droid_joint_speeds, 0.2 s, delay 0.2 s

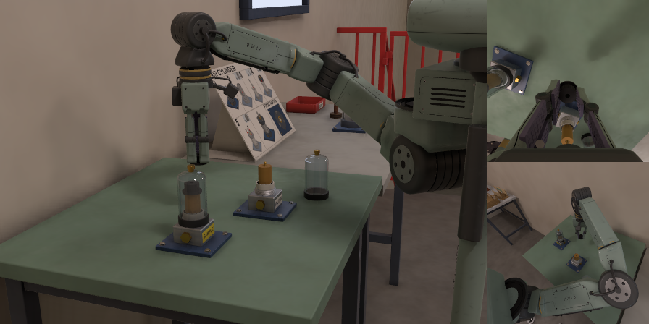R joints 36 106 -68 102 -69 107 -146, 656 143 133, 1 0 -100, 63 -78 1, 25. Torso joints 579. Base. Camera -111 980 434, 59 -76 -28, -79 -61 -2

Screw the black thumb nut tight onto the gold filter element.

[0.50, -0.01, 0.41, 0.47, 0.34, 0.14, -0.27, 0.86, -0.005, 0.000, 0.000, 0.00]
